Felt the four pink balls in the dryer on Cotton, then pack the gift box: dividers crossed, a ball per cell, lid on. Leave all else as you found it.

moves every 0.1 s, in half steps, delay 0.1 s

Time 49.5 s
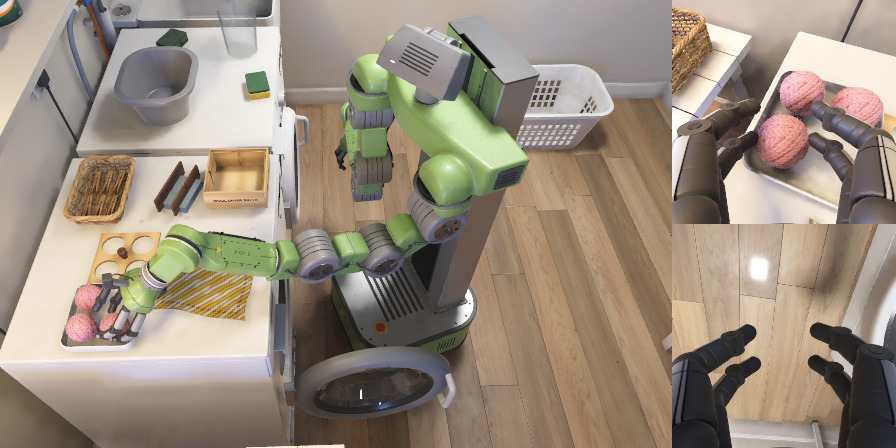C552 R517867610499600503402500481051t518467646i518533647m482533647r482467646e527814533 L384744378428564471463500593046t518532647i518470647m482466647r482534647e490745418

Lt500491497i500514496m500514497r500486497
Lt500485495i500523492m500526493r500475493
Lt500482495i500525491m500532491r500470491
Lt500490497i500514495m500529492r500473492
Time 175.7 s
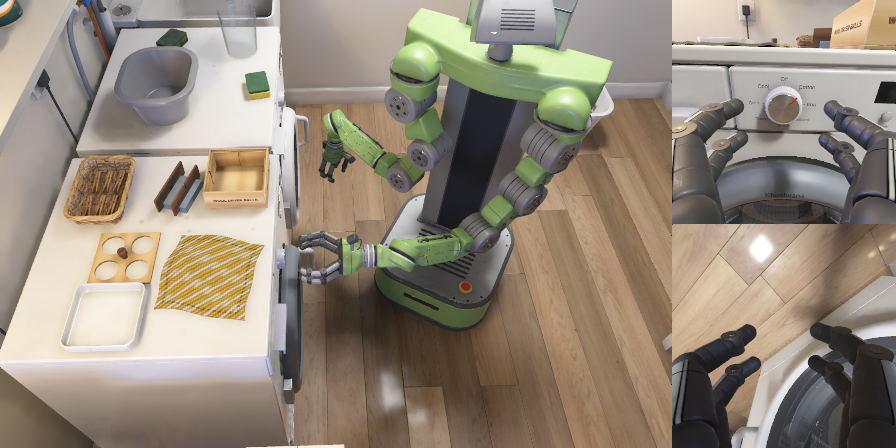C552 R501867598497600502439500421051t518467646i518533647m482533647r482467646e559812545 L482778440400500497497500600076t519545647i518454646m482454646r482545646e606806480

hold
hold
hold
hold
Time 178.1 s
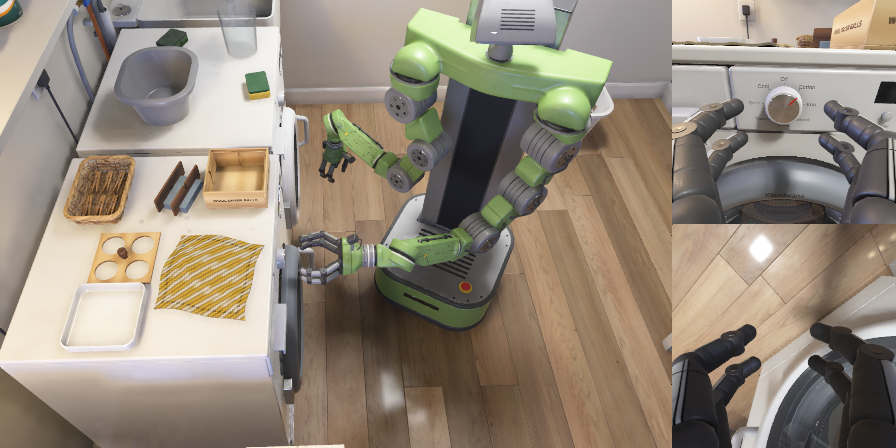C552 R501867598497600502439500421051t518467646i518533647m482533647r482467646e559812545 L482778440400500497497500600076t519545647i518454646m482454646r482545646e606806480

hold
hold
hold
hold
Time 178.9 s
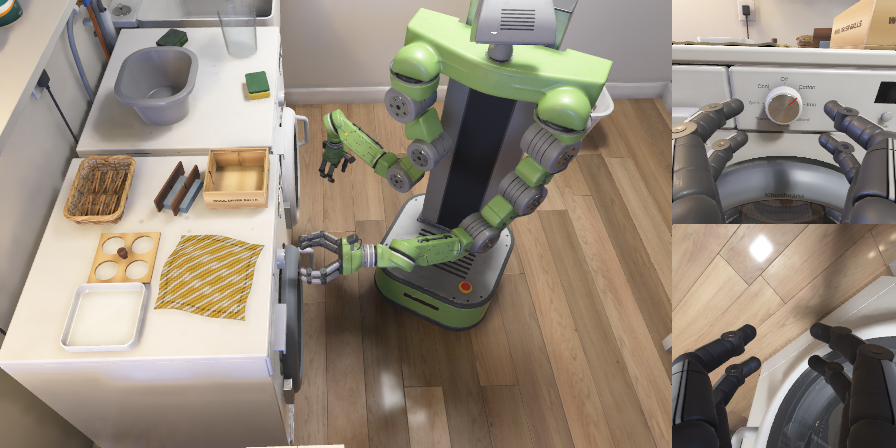C552 R501867598497600502439500421051t518467646i518533647m482533647r482467646e559812545 L482778440400500497497500600076t519545647i518454646m482454646r482545646e606806480

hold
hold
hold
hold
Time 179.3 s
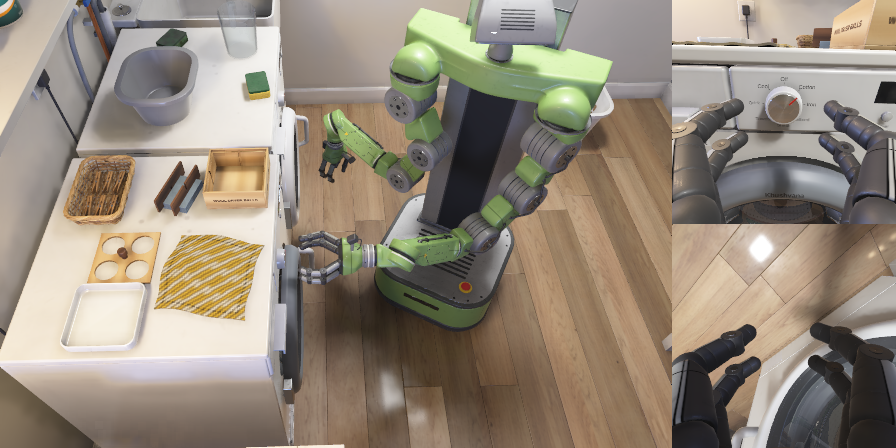C552 R501867598497600502439500421051t518467646i518533647m482533647r482467646e559812545 L482778440400500497497500600076t519545647i518454646m482454646r482545646e606806480

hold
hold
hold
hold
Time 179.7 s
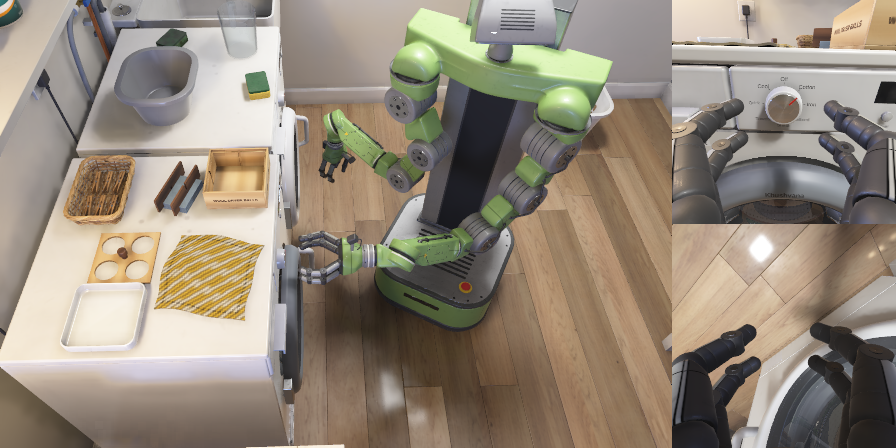C552 R501867598497600502439500421051t518467646i518533647m482533647r482467646e559812545 L482778440400500497497500600076t519545647i518454646m482454646r482545646e606806480

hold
L488498500t500497500i500504500m500504500r500496500
L472498500t500492500i500510500m500510500r500490500
L459498500t500489500i500512500m500513500r500488500
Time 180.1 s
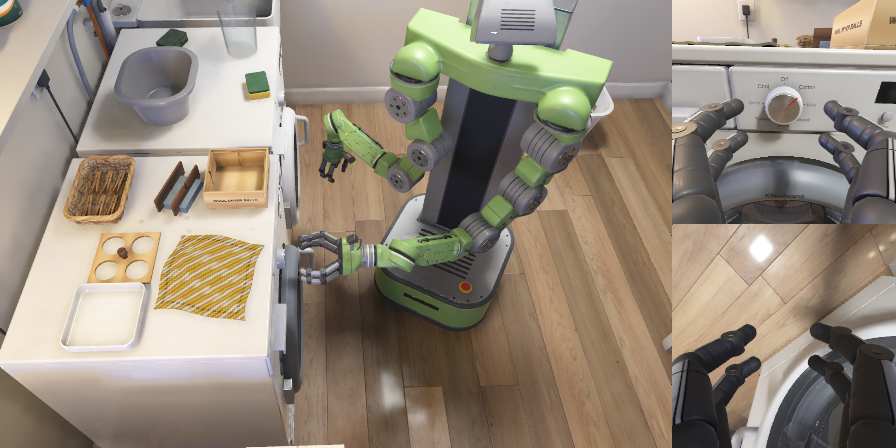C552 R501867598497600502439500421051t518467646i518533647m482533647r482467646e559812545 L481778440400500497497500600075t519545647i518454646m482455646r482545646e605805479

L454498499t500488500i500512500m500512500r500488500
L456496500t500488500i500512500m500512500r500488500
L465498501i500508500m500507500r500493500
L482498499t500493498i500510498m500510498r500490498
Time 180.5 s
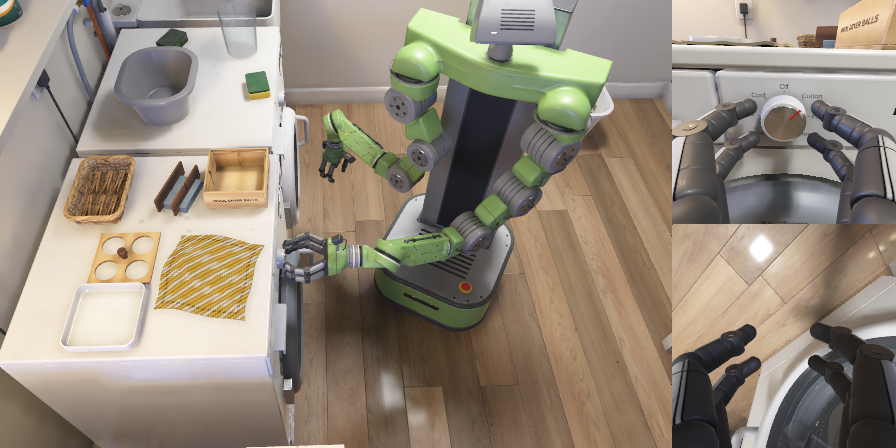C552 R501867598497600502439500421051t518467646i518533647m482533647r482467646e559812545 L471778440400499497497500600047t519531647i518468646m482469646r482531646e598801477

L496498500t500484495i500523493m500523493r500477493
Lt500477491i500532487m500534486r500467486
Lt500484494i500523491m500528489r500472489
Lt500493498i500512496m500517495r500483495
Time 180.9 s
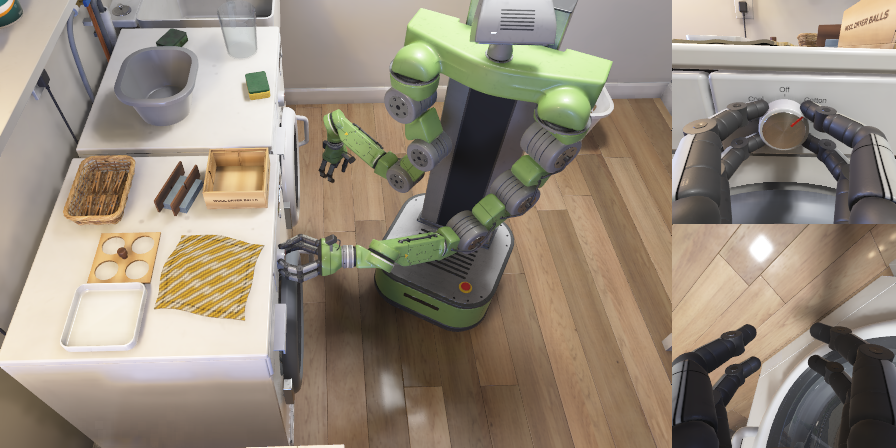C552 R501867598497600502439500421051t518467646i518533647m482533647r482467646e559812545 L469778439400500497497500600027t519522645i518478645m482475645r482525646e596800477

Lt499497499i500507498m500512497r500488497
Lt499498499i500506498m500511497r500489497
Lm500510497r500490497
Lt500497499
Lm500511497r500489497
L502498501502500501500t500496499m500512497r500488497
L502498501509500500500
L502496501520500502500
L502498501536500502500t500495499i500508498m500513496r500487496
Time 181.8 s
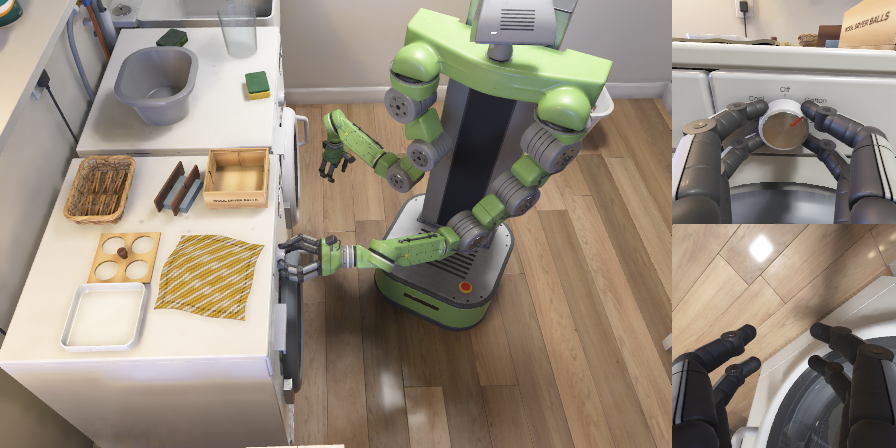C552 R501867598497600502439500421051t518467646i518533647m482533647r482467646e559812545 L469778439400500497497498600029t519523645i518478645m482475646r482525646e596800477

L502498501549500503500t500494499i500510498m500515496r500486496
L502496501556500502500t500493498i500512497m500517495r500484495
L502496501559500501500i500513496m500518495r500483495
L501496503559502501500i500511496m500516495r500485495
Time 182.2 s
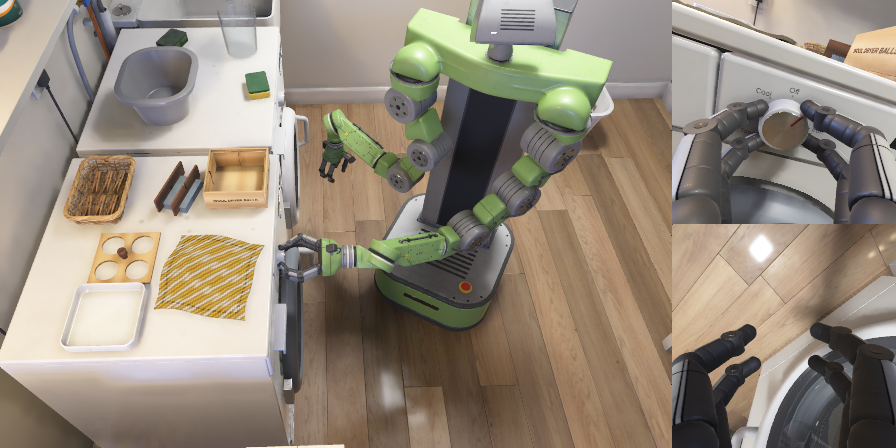C552 R501867598497600502439500421051t518467646i518533647m482533647r482467646e559812545 L469778439400499496497467594029t519522645i518478645m482475646r482525646e597799477

L502496504555502501500t499495498i500510497m500515496r500486496
L502496504543500501500i500509497m500514496r500487496
L502496504529500502500t499496499
L502496504515500502500i500510497
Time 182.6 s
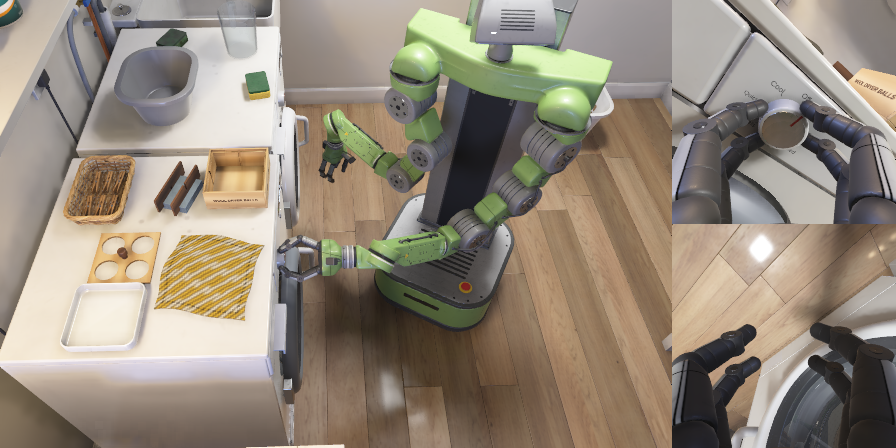C552 R501867598497600502439500421051t518467646i518533647m482533647r482467646e559812545 L469778439400500497497434575029t519522645i518477645m482474646r482525646e597798477

Lt500495499i500511497m500516496r500486496
hold
Lm500515495r500487496
Lt500497499i500508498m500511497r500490497
Lt500499499i500503499m500504499r500497499
Lt500501500i500499500m500499500r500501500
Lt500502500i500499500m500499500r500501500
Lt500502500i500499500m500499500r500502500
Lt500503500i500498500m500499500r500503500
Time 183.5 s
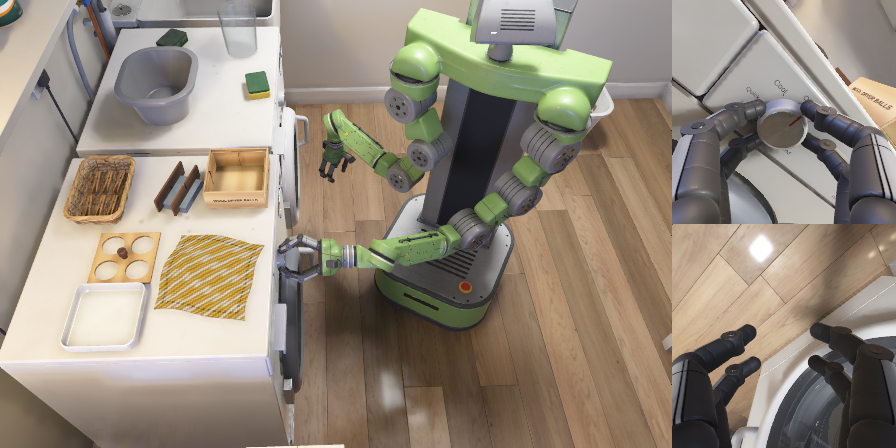C552 R501867598497600502439500421051t518467646i518533647m482533647r482467646e559812545 L469778440400500497498429570033t519524645i518474645m482471646r482526646e597798477

Lt500507500i500495500m500495500r500506500
Lt500507501i500493501m500494501
Lt500506501i500492501m500494500
Li500496501m500499500r500502501
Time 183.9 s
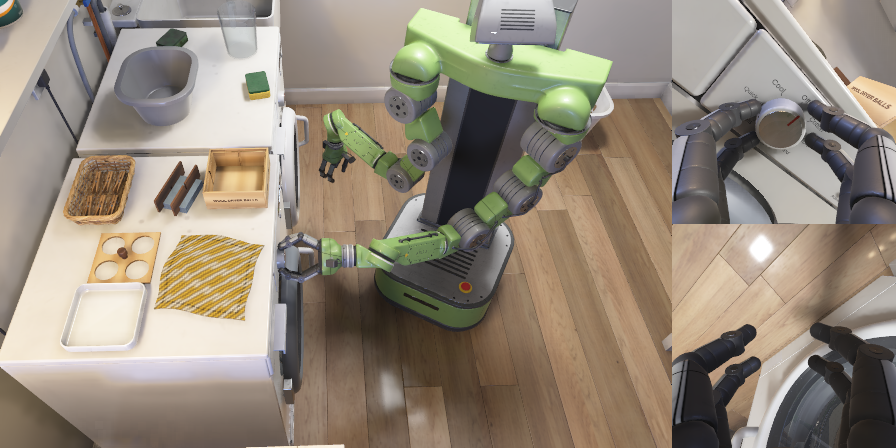C552 R501867598497600502439500421051t518467646i518533647m482533647r482467646e559812545 L469778440400500497498429571047t519531646i518468646m482466647r482531646e597798477

hold
Li500501500
Lt499501500r500501500
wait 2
L521498503t500506500i500494500m500495500r500506500
L542500508498500499500
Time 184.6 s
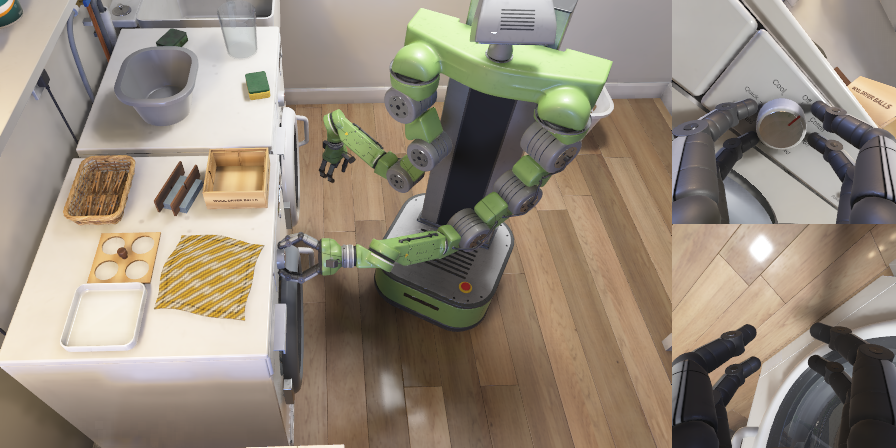C552 R501867598497600502439500421051t518467646i518533647m482533647r482467646e559812545 L469778440400500497498429571050t518533646i518467647m482466646r482533647e597798477

L556502523490506497500
L554502542481512494500
L535506557474516490500
L512506564469518489500
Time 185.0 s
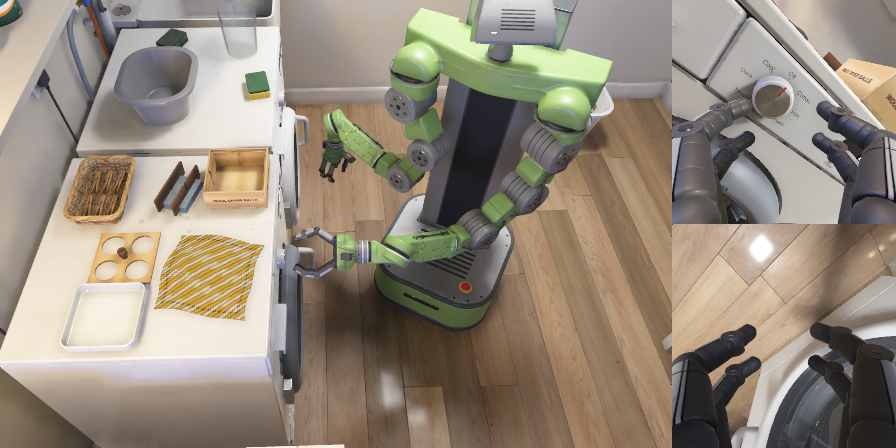C552 R501867598497600502439500421051t518467646i518533647m482533647r482467646e559812545 L479779446400503501499436577061t518538646i518461646m482462646r482538647e604802480

L500506564466518487500
L498508564466518487500
L498506564466520487500
L500506564467520486500
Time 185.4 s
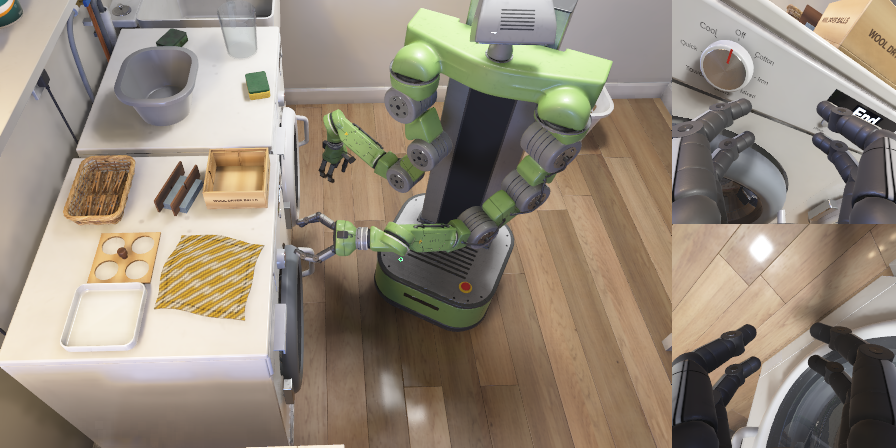C552 R501867598497600502439500421051t518467646i518533647m482533647r482467646e559812545 L479781459402514512505456590061t518538646i518461646m482462646r482539647e605802483

L500506564467518486500
L498508564467518486500
L498506564467520488500
L498506564467520488500
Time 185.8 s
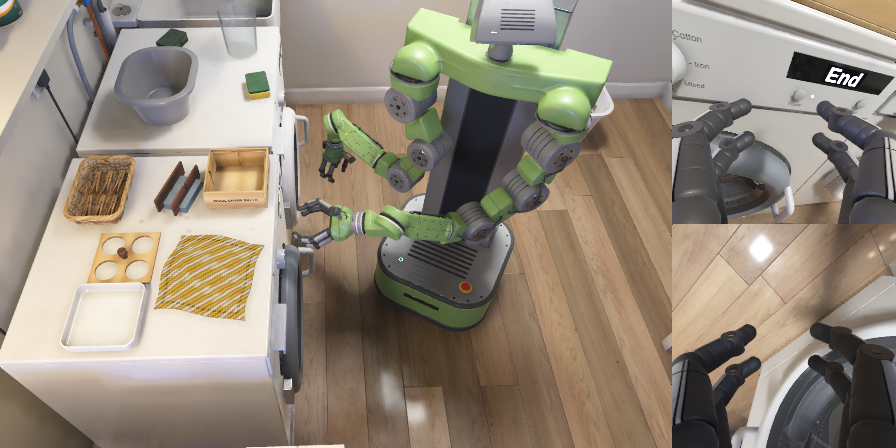C552 R501867598497600502439500421051t518467646i518533647m482533647r482467646e559812545 L479783475407529521515481597061t518538646i518461646m482462646r482539647e601800486

L496506564467518486500
L492506562468516487500
L481504542480512491500
L470500520490506497500
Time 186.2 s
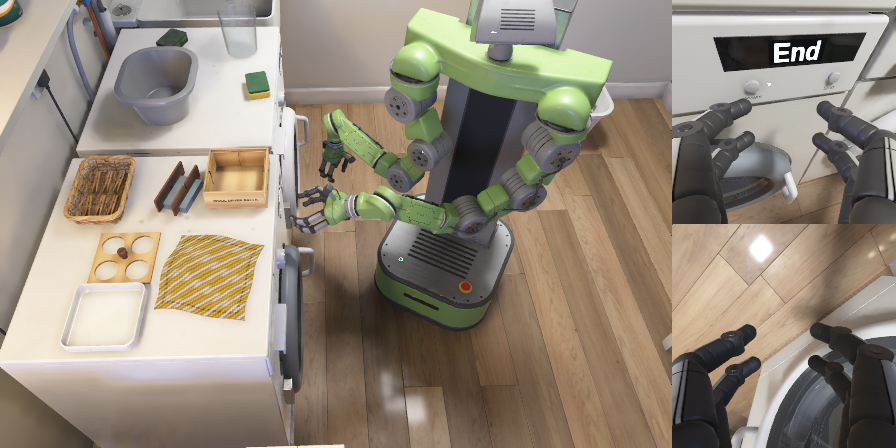C552 R501867598497600502439500421051t518467646i518533647m482533647r482467646e559812545 L477785486412541523525498597061t518538646i518461646m482462646r482539647e598798489

L468500507497502498500
L474500501
L485496498
hold
